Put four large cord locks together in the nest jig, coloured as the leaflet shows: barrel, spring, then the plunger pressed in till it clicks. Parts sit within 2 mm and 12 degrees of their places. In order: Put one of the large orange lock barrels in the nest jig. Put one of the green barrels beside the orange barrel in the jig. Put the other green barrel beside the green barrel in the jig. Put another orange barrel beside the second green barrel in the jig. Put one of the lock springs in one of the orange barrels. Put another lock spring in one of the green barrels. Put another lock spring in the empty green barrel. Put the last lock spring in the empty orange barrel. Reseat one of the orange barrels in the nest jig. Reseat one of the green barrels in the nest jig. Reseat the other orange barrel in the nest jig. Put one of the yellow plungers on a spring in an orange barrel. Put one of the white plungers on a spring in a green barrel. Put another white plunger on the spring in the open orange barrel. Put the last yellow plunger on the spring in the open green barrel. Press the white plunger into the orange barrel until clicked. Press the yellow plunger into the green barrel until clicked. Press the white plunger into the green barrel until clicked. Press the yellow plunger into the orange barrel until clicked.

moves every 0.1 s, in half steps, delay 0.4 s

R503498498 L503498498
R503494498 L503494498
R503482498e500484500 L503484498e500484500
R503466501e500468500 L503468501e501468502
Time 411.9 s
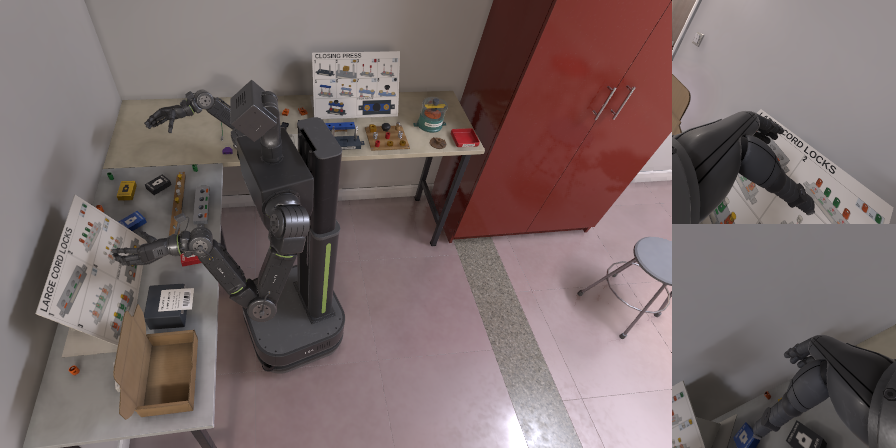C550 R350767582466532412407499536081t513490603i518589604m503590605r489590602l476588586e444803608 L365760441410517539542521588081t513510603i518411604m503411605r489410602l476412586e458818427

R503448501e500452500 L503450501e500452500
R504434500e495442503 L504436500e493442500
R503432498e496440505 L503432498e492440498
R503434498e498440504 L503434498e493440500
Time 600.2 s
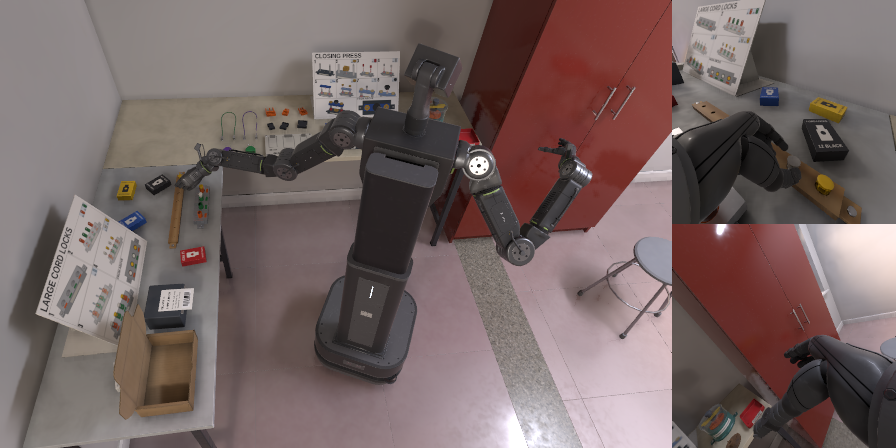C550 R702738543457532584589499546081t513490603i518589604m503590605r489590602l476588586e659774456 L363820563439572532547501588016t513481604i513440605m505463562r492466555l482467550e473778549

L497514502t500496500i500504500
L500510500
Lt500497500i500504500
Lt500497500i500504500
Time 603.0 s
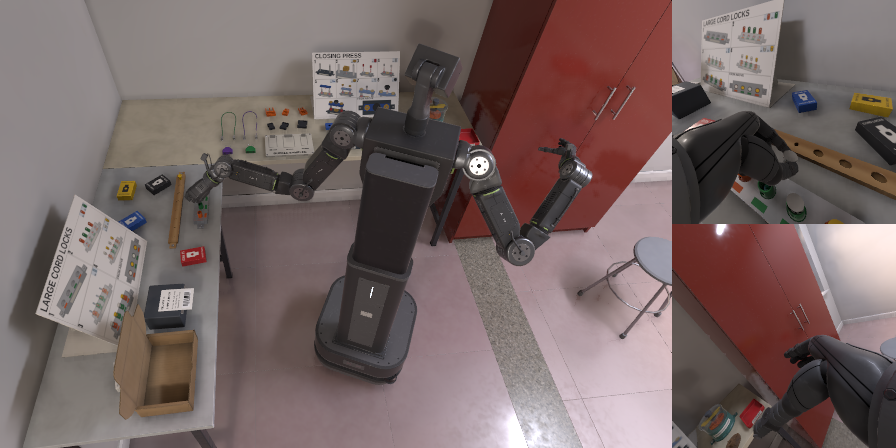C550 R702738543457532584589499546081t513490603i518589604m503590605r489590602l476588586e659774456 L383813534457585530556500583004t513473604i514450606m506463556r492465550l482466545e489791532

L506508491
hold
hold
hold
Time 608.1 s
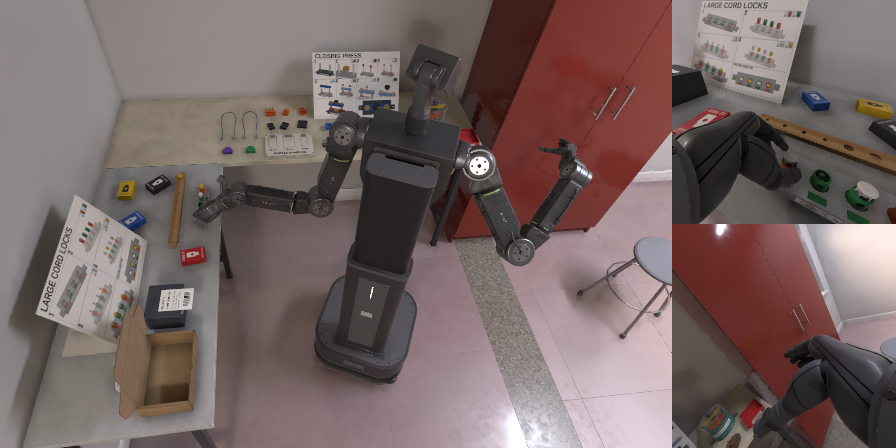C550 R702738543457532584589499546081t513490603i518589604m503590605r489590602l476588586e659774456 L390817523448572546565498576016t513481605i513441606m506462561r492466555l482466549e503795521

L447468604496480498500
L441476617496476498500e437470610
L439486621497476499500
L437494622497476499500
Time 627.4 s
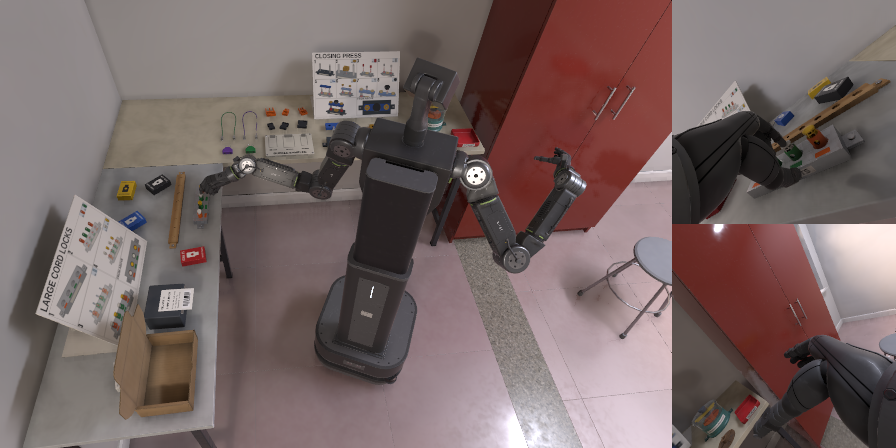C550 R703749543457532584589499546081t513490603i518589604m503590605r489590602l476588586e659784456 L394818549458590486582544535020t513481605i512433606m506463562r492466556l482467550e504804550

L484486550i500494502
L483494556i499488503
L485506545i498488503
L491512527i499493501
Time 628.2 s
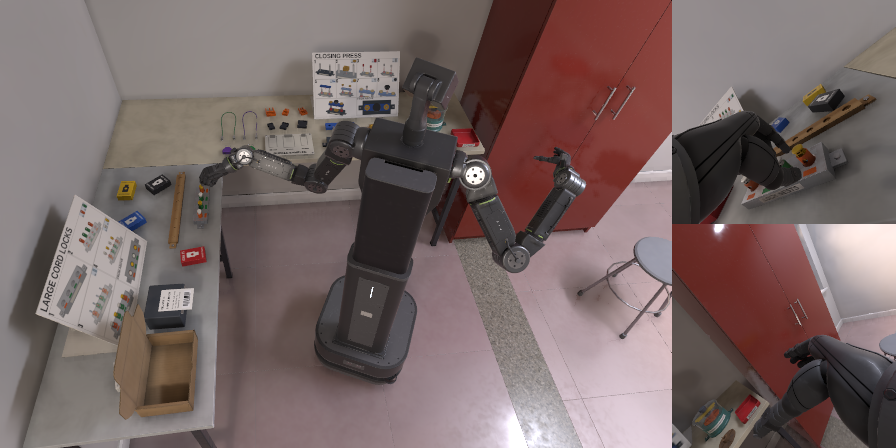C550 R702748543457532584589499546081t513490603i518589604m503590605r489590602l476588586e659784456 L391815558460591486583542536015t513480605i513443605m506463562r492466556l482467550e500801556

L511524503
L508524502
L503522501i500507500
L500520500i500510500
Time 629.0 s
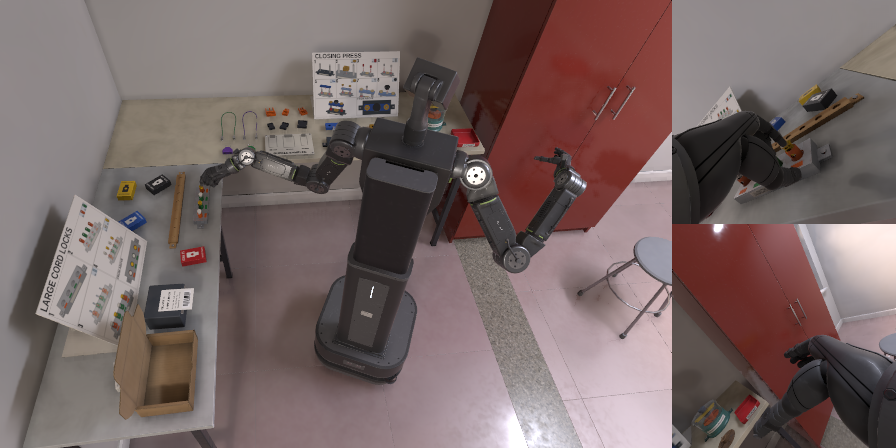C550 R703749543457532584589499546081t513490603i518589604m503590605r489590602l476588586e659784456 L392818559458590486583544535020t513480605i512432606m506463562r492466556l482467550e502801555

Li502519497
Li502520497
Li502520496
L497510499i503521496
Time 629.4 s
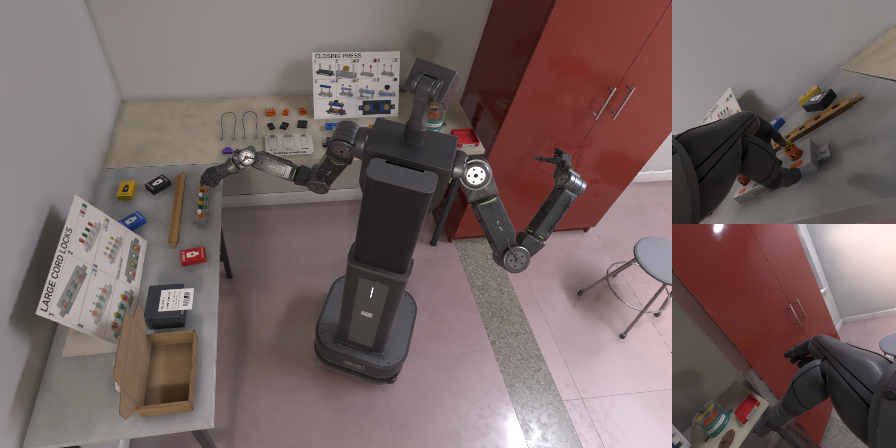C550 R703749543457532584589499546081t513490603i518589604m503590605r489590602l476588586e659784456 L393818559458590486582544535020t513481605i512433606m506463562r492466556l482467550e502801555

L499500498t500502500i503519496
L501488490506498494500t500508500i502513497
L504478481510496496500t500513499i501504498
L508468467521492499500t500515500i499491501
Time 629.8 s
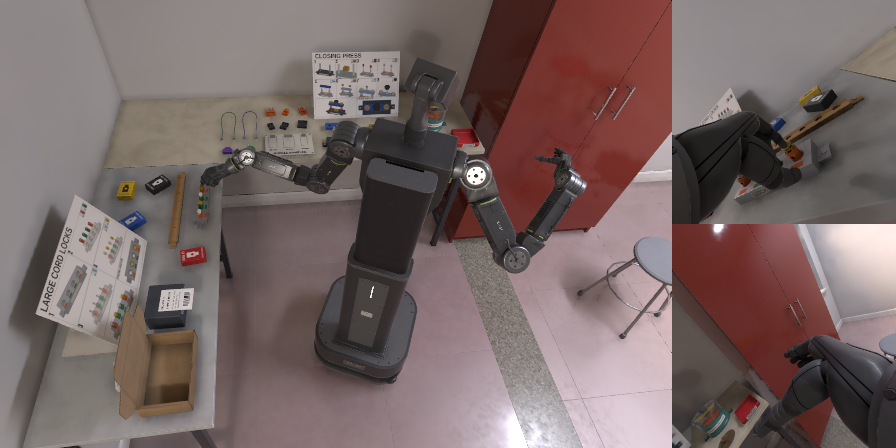C550 R703749543457532584589499546081t513490603i518589604m503590605r489590602l476588586e659784456 L392818559457589486582545535018t513481605i512436606m506463562r492466556l482467550e502801555

L512458455531488504500i499481502
L514456444541484505500i499482501
L517458440545484507500i500488500
L516460438546482506500
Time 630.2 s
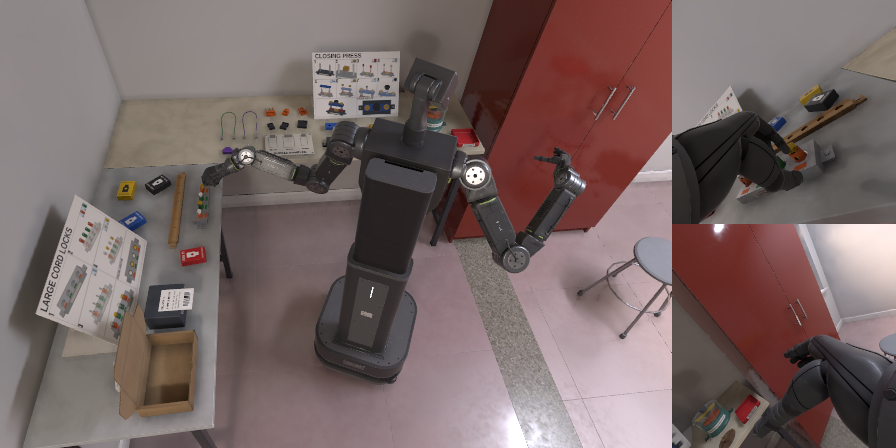C550 R702748543457532584589499546081t513490603i518589604m503590605r489590602l476588586e659784456 L393816558459591488583542538022t513489605i514446604m506463562r492466556l482467550e502801556

L517464437545482507500i500497500
L516464436545482507500
L518466434545482507500
L518468434545482507500
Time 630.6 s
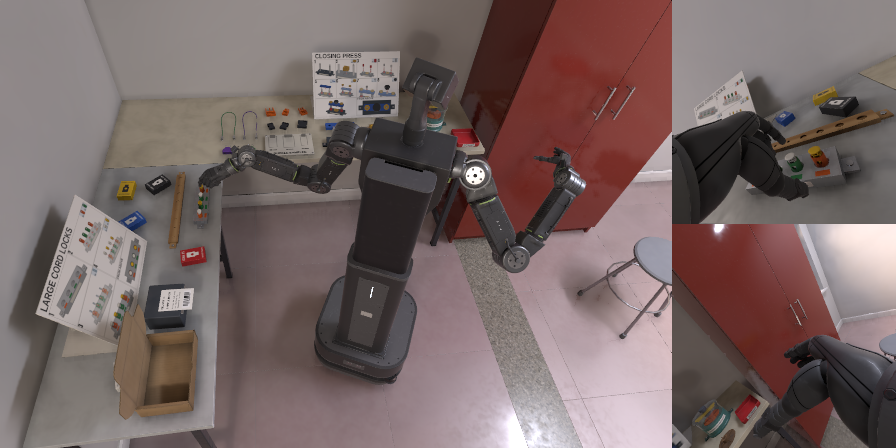C550 R702748543457532584589499546081t513490603i518589604m503590605r489590602l476588586e659784456 L395809550457590506578534553040t513497605i513426605m506463562r492466556l482467550e504802556

L518470434545482507500
L518472434544482506500
L518474434544484506500
L517480440535488504500
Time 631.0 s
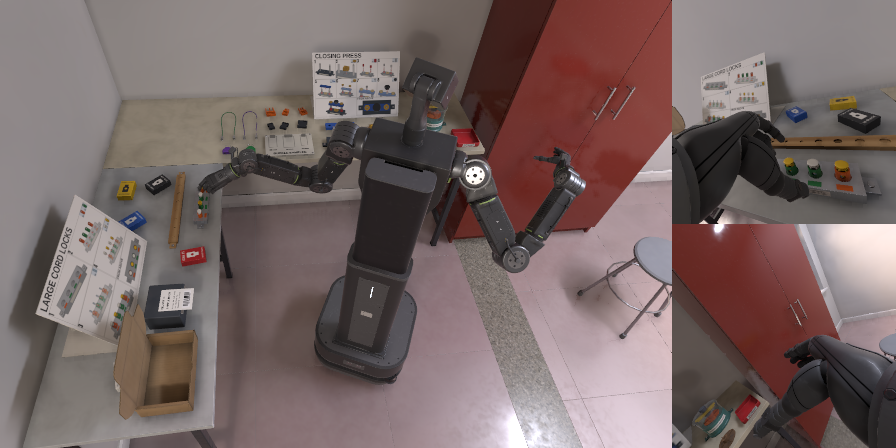C550 R702748543457532584589499546081t513490603i518589604m503590605r489590602l476588586e659784456 L398803540452584524571521567041t513498605i513424605m506463562r492466556l482467550e503802556

L513488449523492502500e489504483
L509496466
L504502481503498501500
L502504492
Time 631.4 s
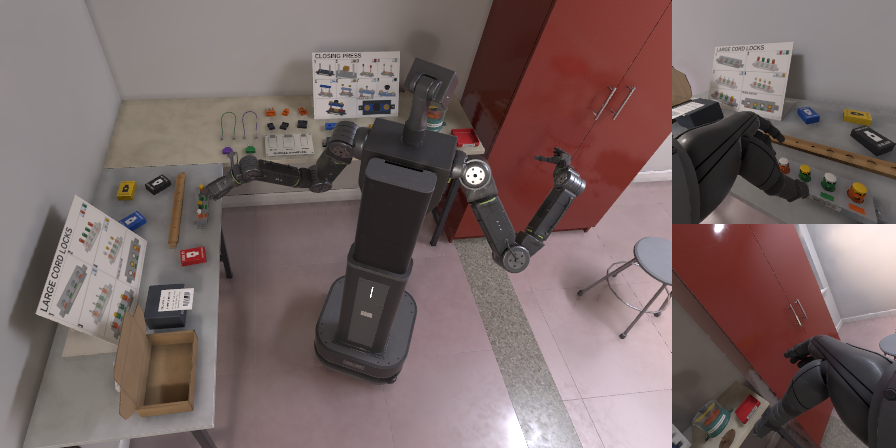C550 R702748543457532584589499546081t513490603i518589604m503590605r489590602l476588586e659784456 L401798529446574539563505577041t513498605i513424605m506463562r492466556l482467550e501801556

hold
hold
L500502500
hold
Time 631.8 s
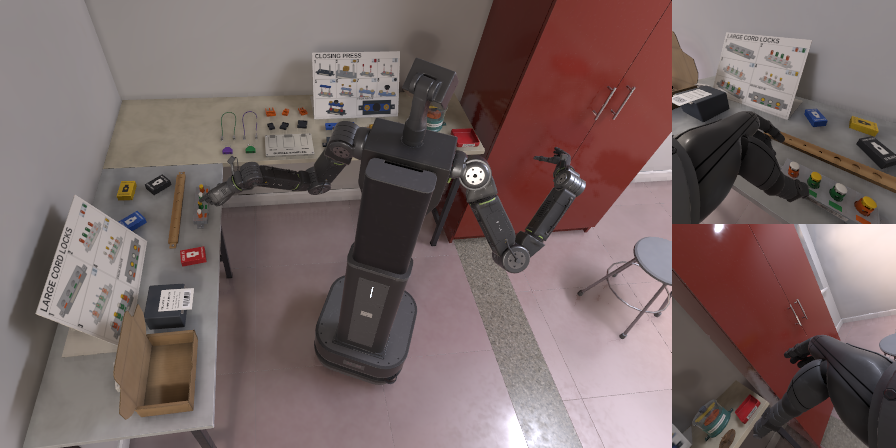C550 R702748543457532584589499546081t513490603i518589604m503590605r489590602l476588586e659784456 L402797524444571543561500579041t513498605i513424605m506463562r492466556l482467550e500802553

hold
hold
hold
hold
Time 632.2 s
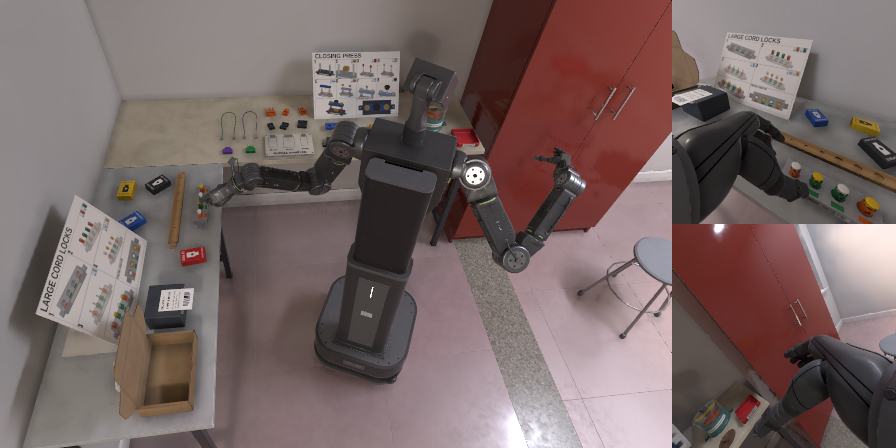C550 R702748543457532584589499546081t513490603i518589604m503590605r489590602l476588586e659784456 L402797524444571543561500579041t513498605i513424605m506463562r492466556l482467550e501802553

hold
hold
hold
hold
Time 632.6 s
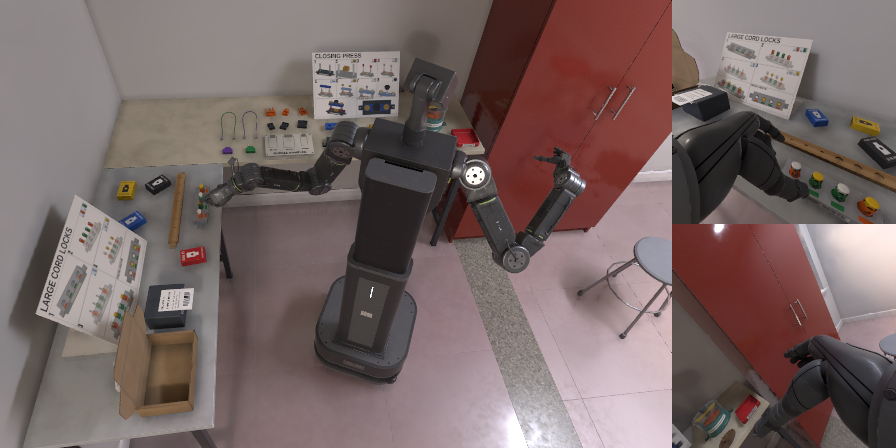C550 R702748543457532584589499546081t513490603i518589604m503590605r489590602l476588586e659784456 L402797524444571543561500579041t513498605i513424605m506463562r492466556l482467550e501802553

hold
hold
hold
hold
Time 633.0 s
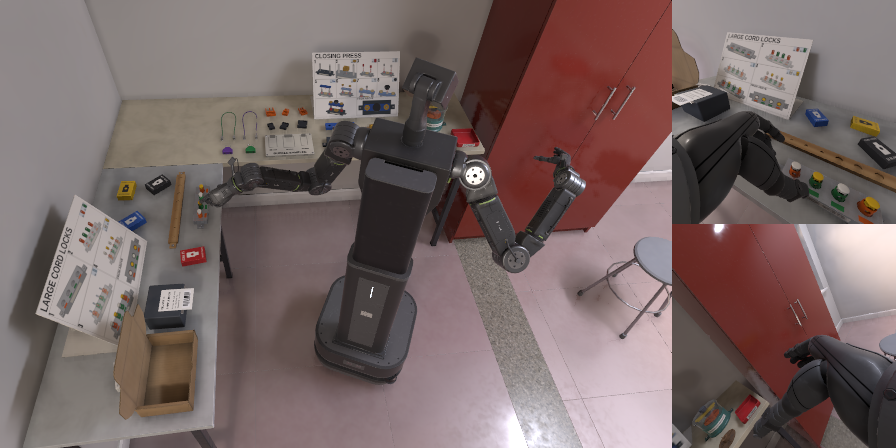C550 R702748543457532584589499546081t513490603i518589604m503590605r489590602l476588586e659784456 L402797524444571543561500579041t513498605i513424605m506463562r492466556l482467550e501802553

done
